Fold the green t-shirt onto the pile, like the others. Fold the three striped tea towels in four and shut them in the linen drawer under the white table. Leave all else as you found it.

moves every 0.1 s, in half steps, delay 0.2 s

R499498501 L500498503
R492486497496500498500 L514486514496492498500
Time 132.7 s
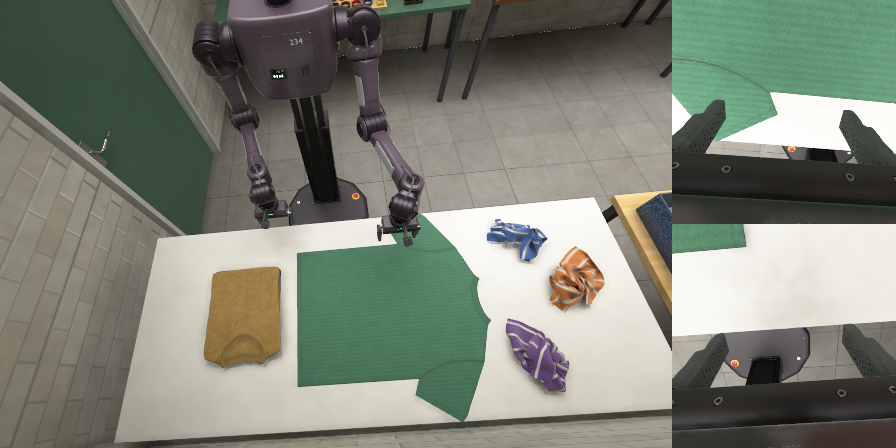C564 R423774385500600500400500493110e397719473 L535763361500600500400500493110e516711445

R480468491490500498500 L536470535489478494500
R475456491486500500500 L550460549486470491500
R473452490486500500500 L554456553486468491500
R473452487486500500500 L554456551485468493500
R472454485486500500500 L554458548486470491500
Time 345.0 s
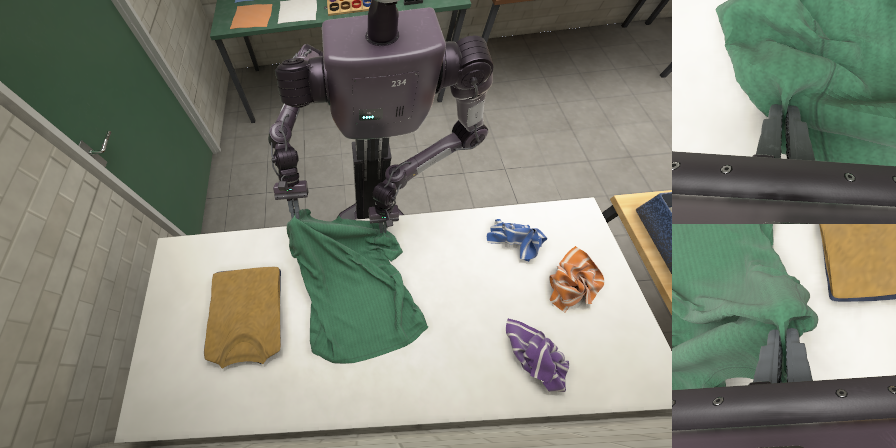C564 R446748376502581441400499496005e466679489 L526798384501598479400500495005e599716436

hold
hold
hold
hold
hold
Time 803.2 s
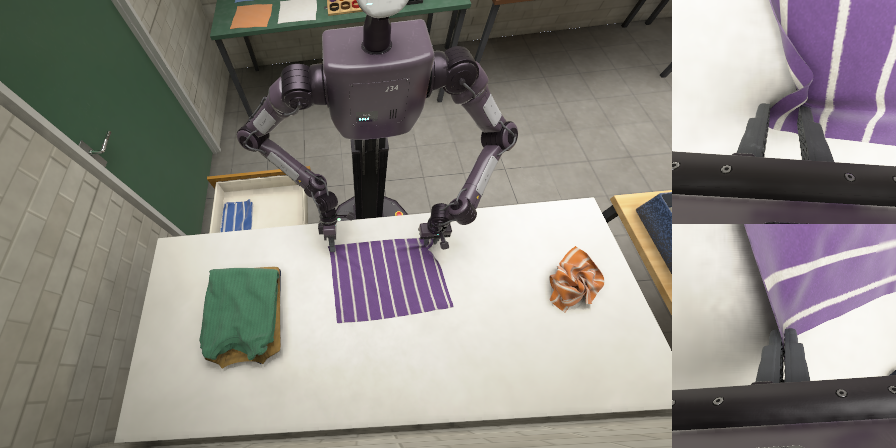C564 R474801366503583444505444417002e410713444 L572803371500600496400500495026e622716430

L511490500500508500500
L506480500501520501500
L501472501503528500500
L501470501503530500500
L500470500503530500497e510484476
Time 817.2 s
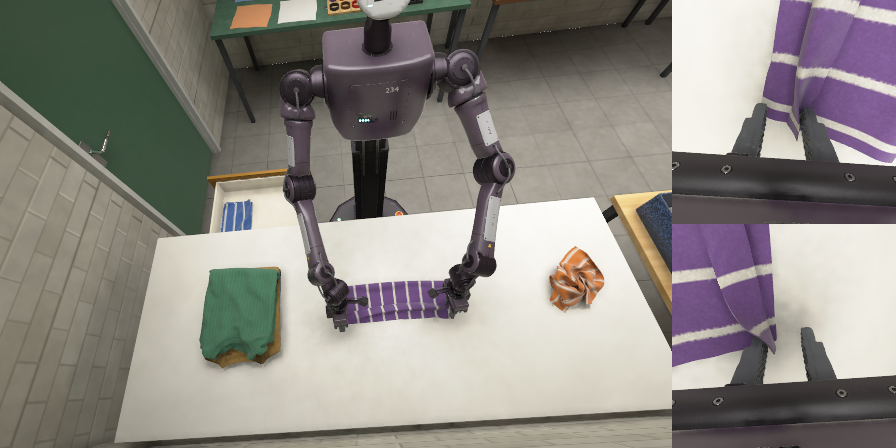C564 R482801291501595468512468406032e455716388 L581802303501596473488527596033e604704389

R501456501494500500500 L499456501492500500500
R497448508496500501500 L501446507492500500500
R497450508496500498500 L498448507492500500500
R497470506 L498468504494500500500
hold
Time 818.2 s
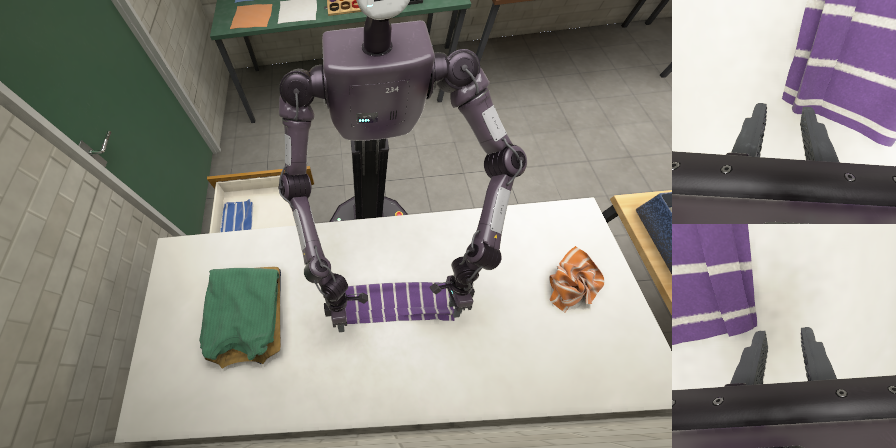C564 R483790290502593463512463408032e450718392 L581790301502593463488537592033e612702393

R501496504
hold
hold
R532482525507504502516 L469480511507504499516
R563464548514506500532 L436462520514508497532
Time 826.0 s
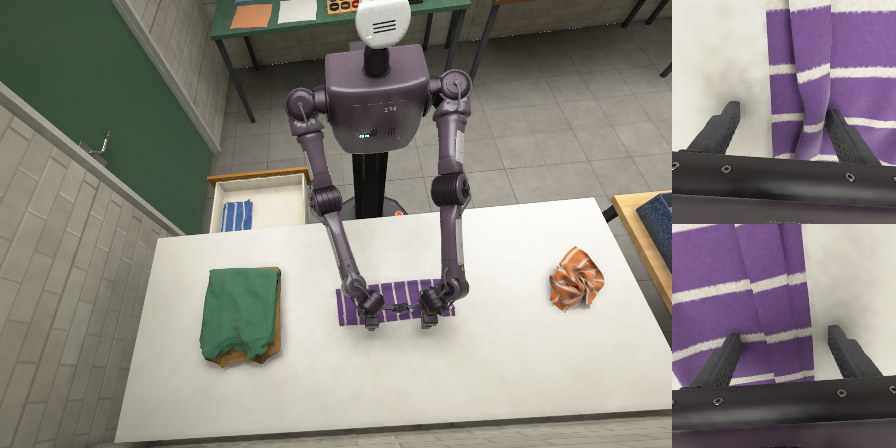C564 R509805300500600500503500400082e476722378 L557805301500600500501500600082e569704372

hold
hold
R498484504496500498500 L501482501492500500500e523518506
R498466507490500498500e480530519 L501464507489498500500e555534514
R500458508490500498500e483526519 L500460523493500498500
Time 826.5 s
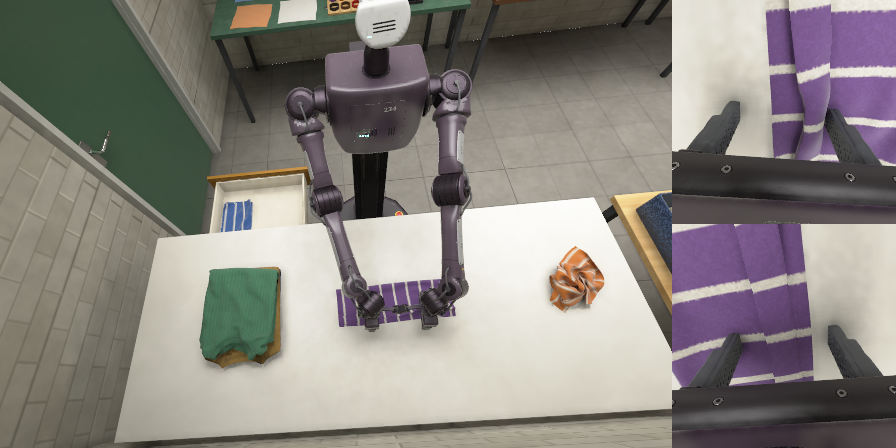C564 R509804299500600500503500400082e477720377 L557804300500600499500501600082e570704372

R490462521493498498492 L511464534494500500492
R465476542 L532476547
R445486558 L547486555500502500500
R439490561 L551488556
R439492561 L550490555501502501500
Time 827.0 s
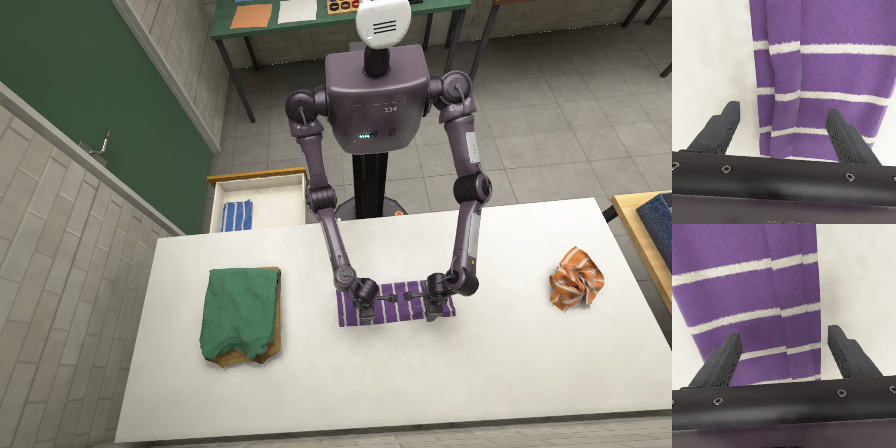C564 R506796303501600493504493400082e471732387 L560796306501600493500507600082e590715379

R439492561501498501492 L550490555501502501492e559506532
R441492562 L550490555501502499500e564492530
R442492561501498501492 L550490555501504499492e566482528
R452494549 L540494545e552480522
R475498526503500500492 L519496523500500500492
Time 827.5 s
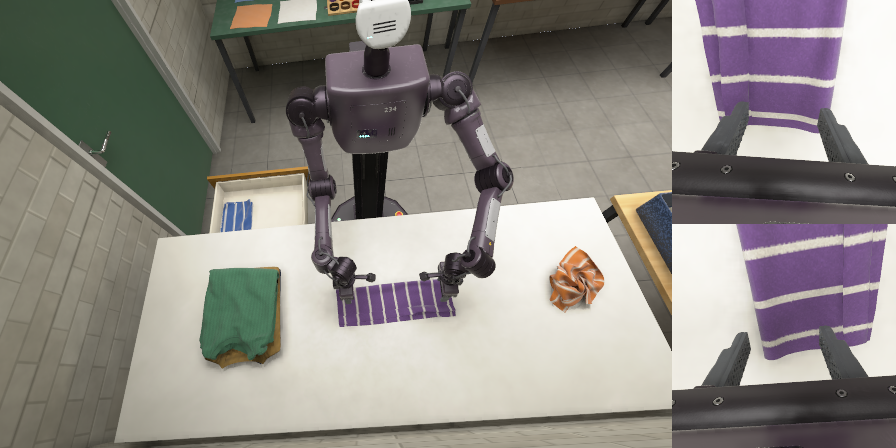C564 R487793322501600493505493400059e470745406 L576794322501600493503507600059e609719390

L503498506500500500500
R497502500500500500492 L497500500503500500492
R499500501500500500500
R500498503500500500494 L498498504500500500494
hold
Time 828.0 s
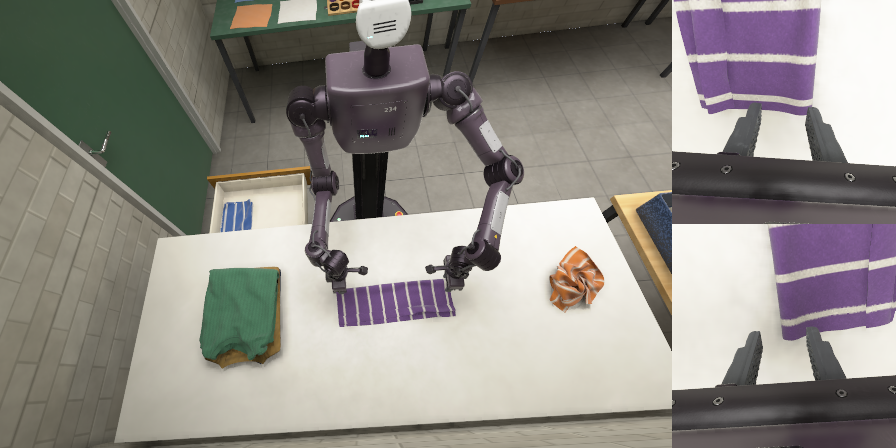C564 R483793326500600494505494400042e472747412 L580793326501600494503506600042e617716393

L500498503
R497512497503500500500 L500510506503496500500
R495538483510500499500 L497536517508488500500e490496490
R491546479511500500500 L495548521510484502500e490492487
R492534489 L498534510e492494489
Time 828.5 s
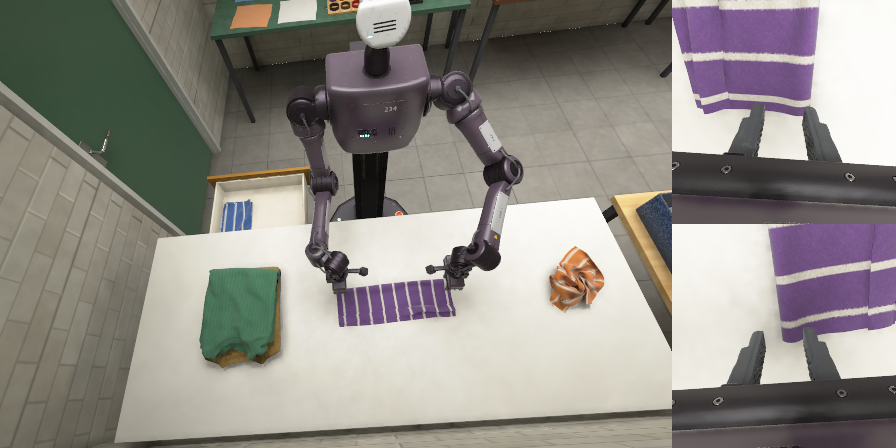C564 R483795325500600496505496400036e471747411 L580795327500600496501504600036e616716393

R497522500 L500520506e493498493
R500516506 L500514506e492502494
R500512506500500500500 L501512504
hold
hold
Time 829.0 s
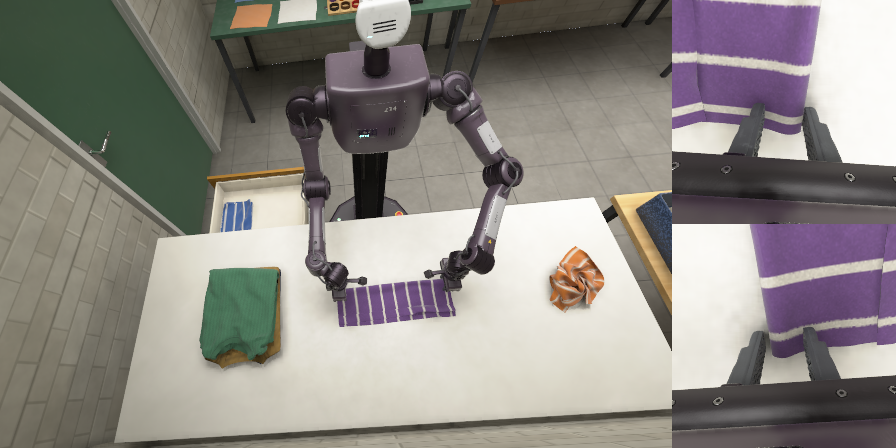C564 R482804323500600500505500400036e464745406 L580804329500600499495501600036e615715392

hold
hold
R500500503 L500500503
L500502503
R499502501 L497504503
L497506503
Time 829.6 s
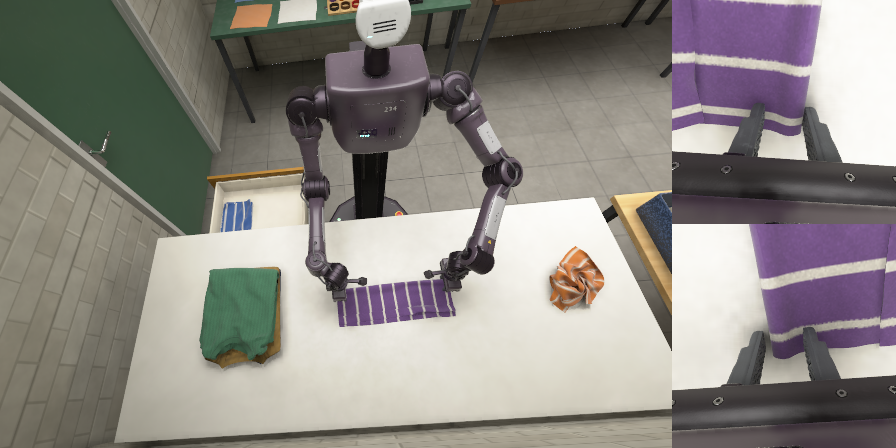C564 R482804323500600500505500400036e464745405 L580804329500600499495501600036e615716392

R499502501
R499504501
hold
R500504503
hold
hold
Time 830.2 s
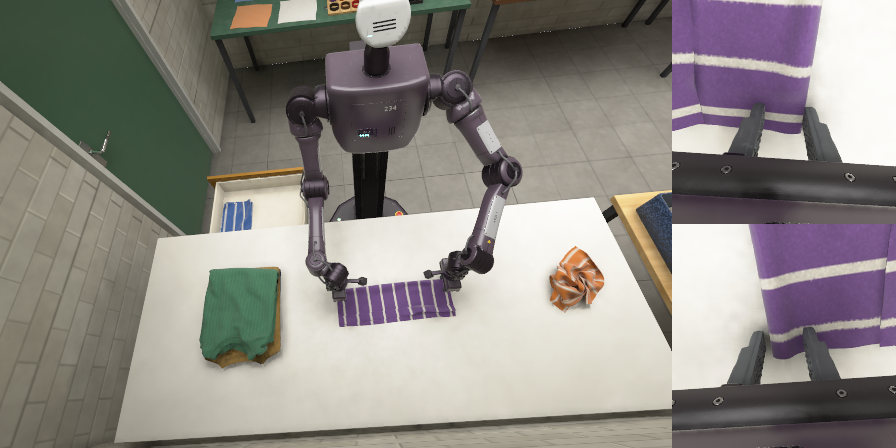C564 R482805323500600500505500400036e463744405 L580805329500600499495501600036e615716392

R499506501500500500494 L500506503503500500492
L500504503
R498504504
hold
L498506504500500500500
hold
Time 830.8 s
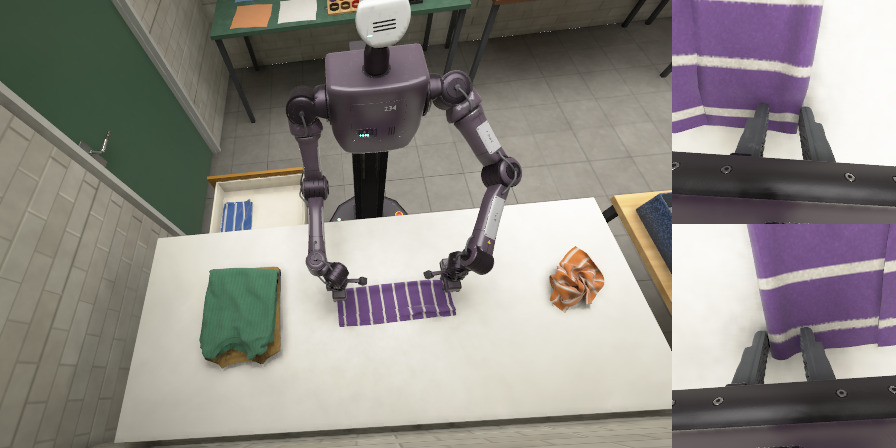C564 R482805323500600499505499400030e463745405 L580805329500600499495501600028e614716392

R498504504503500500492 L498504504500500500495
hold
hold
hold
R498504504501500499494 L500506503503500500493
hold
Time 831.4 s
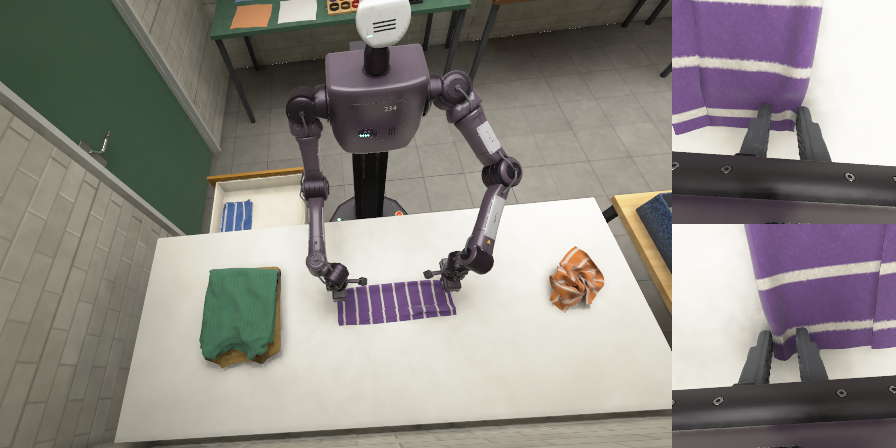C564 R482805323500600500505500400023e463745405 L580805329500600499495501600024e615716392

R499500501500500500500 L499498501500500500500
hold
hold
L500500503
hold
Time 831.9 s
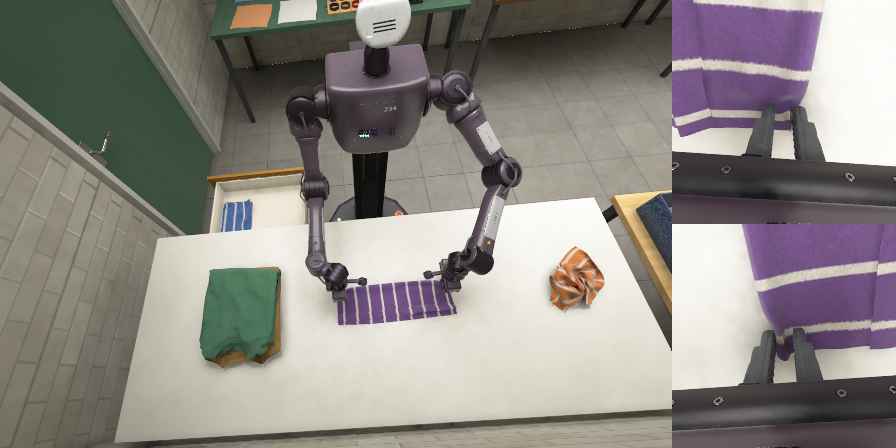C564 R482805322500600499505499400017e463745405 L580804329500600499495501600017e615716392

hold
R500500503500500500493 L500500503500500500493
hold
R499500501500500500493 L500500503500500500493
hold
R500500503500500500496
L499500501500500500496
hold
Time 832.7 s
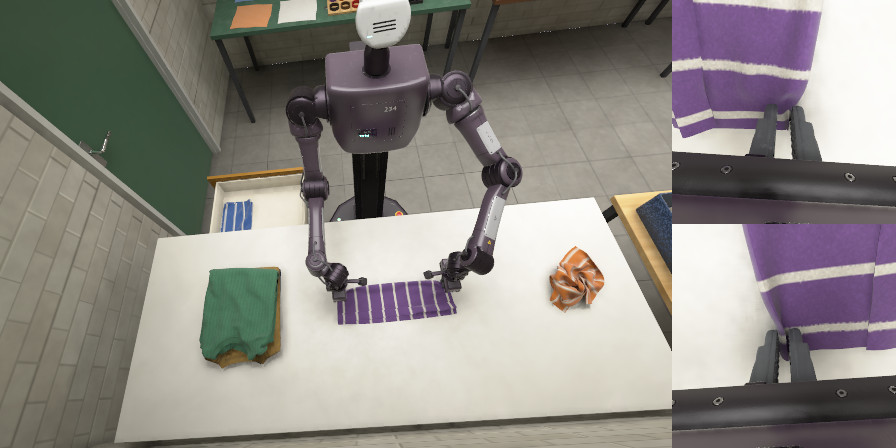C564 R482804323500600499505499400010e463745405 L580804329500600499495501600010e615716392

hold
R499500501500500500497
L499500501500500500497
hold
hold
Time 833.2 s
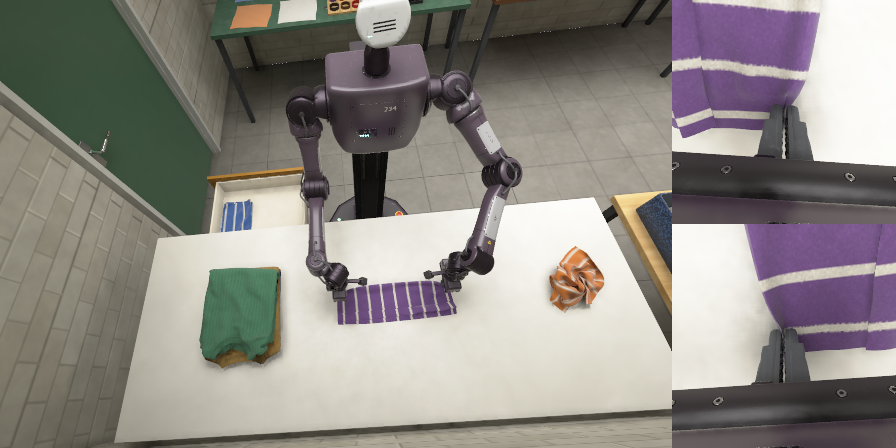C564 R482804323500600499505499400002e463745405 L580804329500600499495501600003e615716392

L499500501500500500497
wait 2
R499470493487500498500 L499470493487500498500
R499440482473500498500 L499440482473500498500
R500426480469500499500 L499426482468500498500
R500428480470500498500 L499428482470500498500
R499436476472500497500 L498436477472500499500
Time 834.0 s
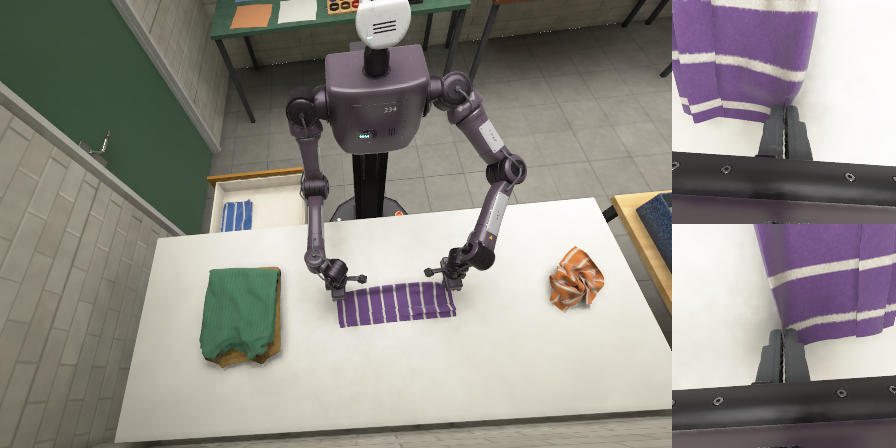C564 R482798320501599490505490401002e463746408 L580798326501599489495511599002e620714395

R499446473473500498500 L499444473475500499500
R499448473475498499500 L501448475476500498500
R499448476476500498500 L501446475476500498500
R500446477476500498500 L499446476475500499500
R500444477476500498500 L500444477475500499500
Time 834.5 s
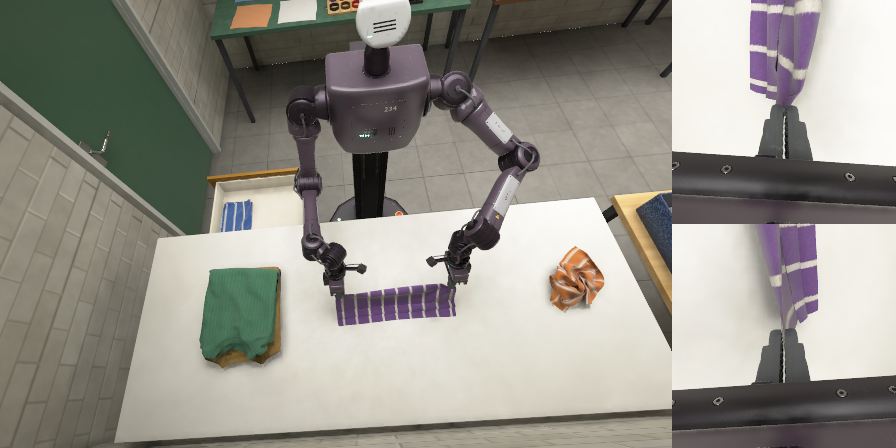C564 R482781313502593464505464407003e456747412 L580781320502593464495536593002e628710401

R500434480473500498500 L500436480473500498500
R500424483469500499500 L500426483470500498500
R499422484468500498500 L499420484468500498500
R499426487469498497500 L499424487469500499500
R499454493482498498500 L499454493480500500500
